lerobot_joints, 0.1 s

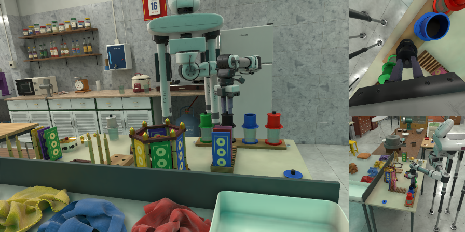R joints -99 90 82 140 84 95 13, 513 153 163, 0 0 -100, 81 59 0, 24. Torso joints 646. Base. Camera 1581 -62 416, -97 -3 -24, -1 100 -8
{"j1.pos": -99.0, "j2.pos": 90.4, "j3.pos": 82.4, "j4.pos": 139.5, "j5.pos": 84.1, "j6.pos": 94.5, "j7.pos": 13.1, "grip.pos": 21, "t1.pos": 646.0, "forward.pos": 0.0, "left.pos": 0.0, "turn_left.pos": 0.0}

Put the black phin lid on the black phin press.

{"j1.pos": -98.9, "j2.pos": 90.4, "j3.pos": 82.5, "j4.pos": 139.5, "j5.pos": 84.1, "j6.pos": 94.5, "j7.pos": 13.0, "grip.pos": 23, "t1.pos": 646.0, "forward.pos": 0.0, "left.pos": 0.0, "turn_left.pos": 0.0}
